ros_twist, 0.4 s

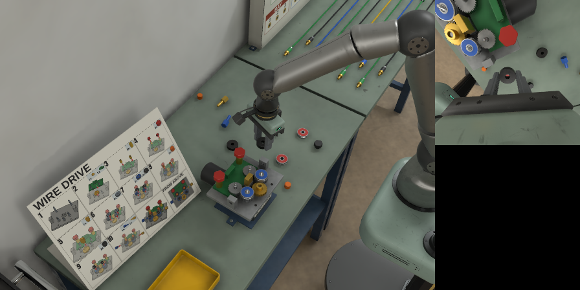R 471 178 143, 0 0 -100, 94 -34 0, 36. Base. Camera 43 991 1249, 37 -51 -78, -82 -58 -1

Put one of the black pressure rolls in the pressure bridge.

twist: {linear: {x: -0.017, y: 0.214, z: 0.090}, angular: {x: 0.00, y: -0.01, z: -0.98}}
gripper: {position: 0.000}
cmd_vel: {linear: {x: 0.000, y: 0.000}, angular: {z: 0.000}}
